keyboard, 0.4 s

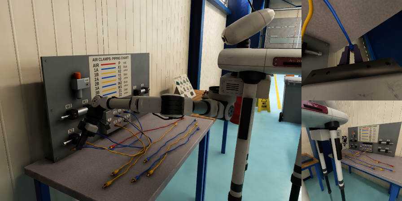R -333 451 906, -42 86 -27, 52 -1 -85, 14. Base. Camera 1443, 0 24 97, 100 -1 0

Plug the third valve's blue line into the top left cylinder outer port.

> d5 r71 w30 e23 x13
